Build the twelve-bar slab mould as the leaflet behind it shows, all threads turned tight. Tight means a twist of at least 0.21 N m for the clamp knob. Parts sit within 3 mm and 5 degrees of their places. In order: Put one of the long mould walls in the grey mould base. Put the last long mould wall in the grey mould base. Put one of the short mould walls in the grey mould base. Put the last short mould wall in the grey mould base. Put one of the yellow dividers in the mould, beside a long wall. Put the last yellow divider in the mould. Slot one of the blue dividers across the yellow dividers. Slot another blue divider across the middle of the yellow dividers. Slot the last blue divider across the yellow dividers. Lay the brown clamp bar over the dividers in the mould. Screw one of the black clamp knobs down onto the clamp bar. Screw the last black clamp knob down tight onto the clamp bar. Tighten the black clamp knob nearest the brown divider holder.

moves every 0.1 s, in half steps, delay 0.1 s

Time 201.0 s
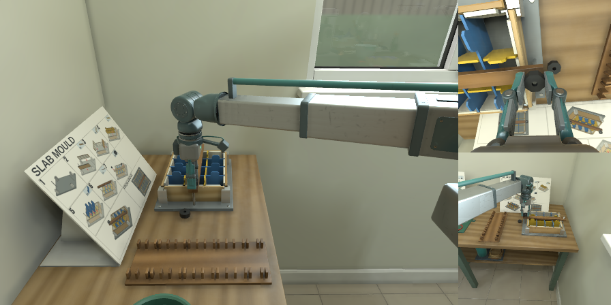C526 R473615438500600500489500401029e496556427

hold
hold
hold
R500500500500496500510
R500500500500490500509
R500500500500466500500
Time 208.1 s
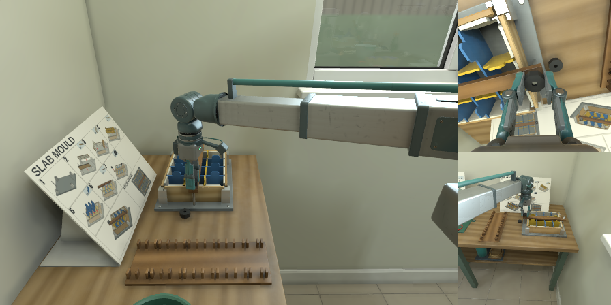C526 R473615438500600500479500402029e496556427

R500500500500438500500
R500500500500404500500
R500500500500378500500
R500500500500362500500
R500500500500354500500
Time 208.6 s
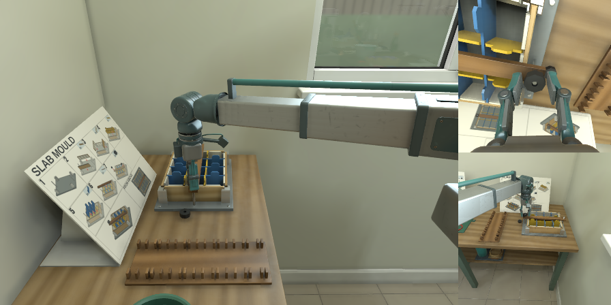C526 R473615438500600500536500407038e496556427

R500500500500352500500
R500500500500352500500
R500500500500352500500
R500500500500352500500
R500500500500352500500
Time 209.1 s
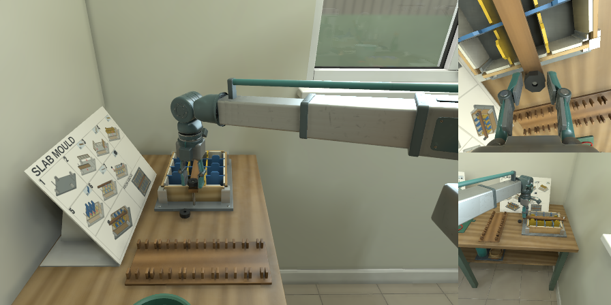C526 R473615438500600500599500485038e496556426

R500500500500352500500
R500500500500352500500
R500500500500352500500
R500500500500352500500
R500500500500352500500
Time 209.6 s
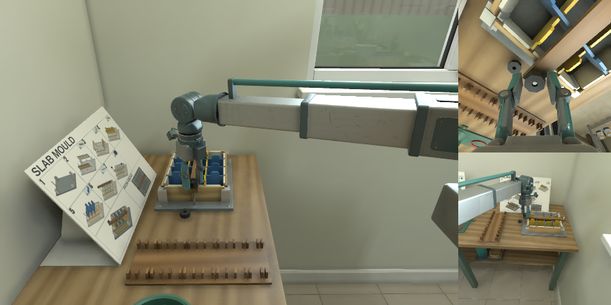C526 R473615438500600500561500579038e496556426

R500500500500352500500
R500500500500352498500
R500500500500352500500
R500500500500352500500
R500500500500354500500
